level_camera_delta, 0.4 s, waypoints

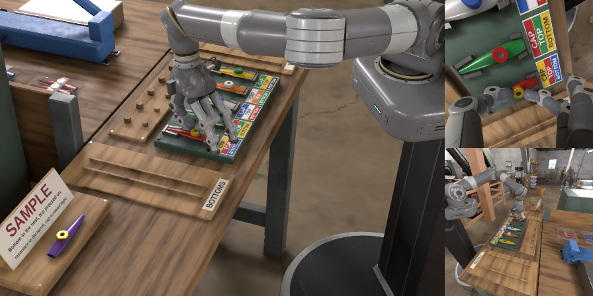R -54 950 1333, 11 99 -12, 69 -16 -71, 17, tips 0 -22 158, 30 95 176, 0 19 160, -30 95 176. Base. Camera 976, 0 60 80, 100 -1 0

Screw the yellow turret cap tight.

R499500499500501500508t500495500m500504500r500500500 B500500500
